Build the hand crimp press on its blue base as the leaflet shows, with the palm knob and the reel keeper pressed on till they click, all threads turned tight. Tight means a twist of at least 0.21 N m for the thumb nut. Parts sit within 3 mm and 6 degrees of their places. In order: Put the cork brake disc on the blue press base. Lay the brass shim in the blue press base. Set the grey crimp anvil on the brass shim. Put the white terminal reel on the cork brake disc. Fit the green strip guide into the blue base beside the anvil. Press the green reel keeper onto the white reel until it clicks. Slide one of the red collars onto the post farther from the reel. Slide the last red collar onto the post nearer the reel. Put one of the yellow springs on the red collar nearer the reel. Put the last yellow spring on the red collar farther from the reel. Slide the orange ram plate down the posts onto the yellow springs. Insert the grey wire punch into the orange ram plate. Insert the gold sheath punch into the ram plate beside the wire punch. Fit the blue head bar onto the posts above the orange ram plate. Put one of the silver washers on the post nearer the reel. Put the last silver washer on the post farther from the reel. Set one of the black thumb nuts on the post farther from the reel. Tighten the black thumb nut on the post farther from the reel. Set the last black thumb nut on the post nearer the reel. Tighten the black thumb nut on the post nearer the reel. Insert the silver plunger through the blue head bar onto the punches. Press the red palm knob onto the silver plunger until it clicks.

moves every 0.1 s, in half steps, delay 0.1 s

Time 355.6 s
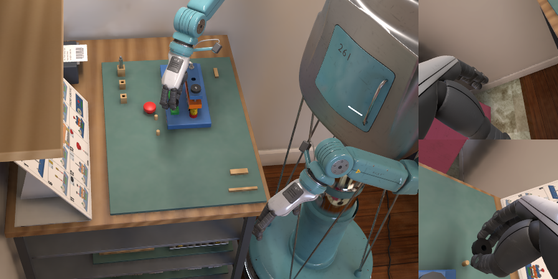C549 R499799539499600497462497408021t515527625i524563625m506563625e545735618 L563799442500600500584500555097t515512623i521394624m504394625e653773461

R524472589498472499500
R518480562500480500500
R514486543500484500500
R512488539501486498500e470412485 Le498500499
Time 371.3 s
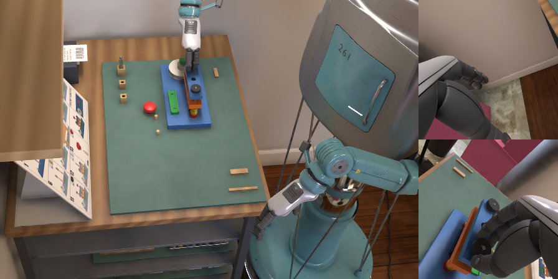C549 R509797574500600496499496400020t515527624i525562626m506562625e540694627 L563799442500600500583500555097t515512623i521394624m504394625e653773461

Re509510508 Le499500502
Rt503525492m500490496
Re508508506
Rt503526491i496485495m500489495
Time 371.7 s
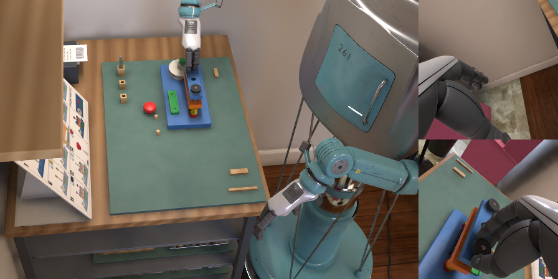C549 R509797574500600496499496400020t514527624i525562626m506562625e542696628 L563799442500600500583500555097t515512623i521394624m504394625e653773461

Rt503527491
Ri496484494e506506505 Le502500501
Rt504528490i497483494m499488495
R500500500t504530489i497482493m499487494
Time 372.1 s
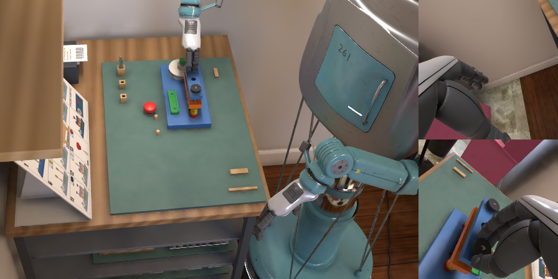C549 R509797574500600496499496400020t514527624i524563626m506562625e543697629 L563799442500600500584500555097t515512623i521394624m504394625e653773461

Re506506505 Le502500501
hold
Rt505531488i496482493m500486494
Rt505533487i496481493e507508504 Le500500500
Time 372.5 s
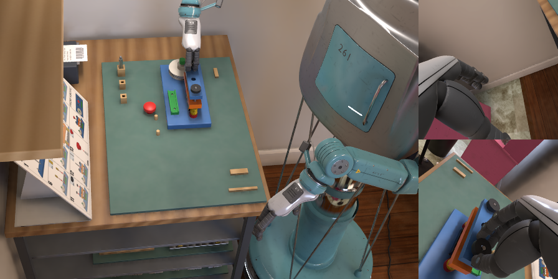C549 R510797574500600496499496400020t514527624i525562626m505561625e544698630 L563799442500600500583500555097t515512623i521394624m504394625e653773461

hold
Rm500486493
Re507508504 Le499500502
hold
